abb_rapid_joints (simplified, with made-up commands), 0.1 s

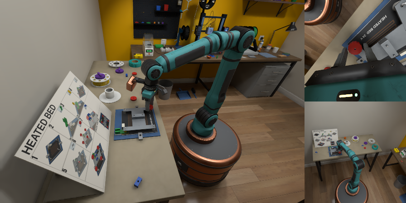R joints -33 -6 112 0 74 48, 500 285 50, 0 0 -100, 25 97 -1, 49. Camera 424 906 563, 8 -79 -61, -99 -14 6
MoveAbsJ [-33.0,-6.0,112.4,-0.2,73.8,47.5], v10, fine, tool0;
g_MoveTo 48.9;

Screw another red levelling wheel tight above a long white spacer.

MoveAbsJ [-31.5,-7.0,110.3,0.0,76.5,40.5], v150, fine, tool0;
g_MoveTo 54.9;
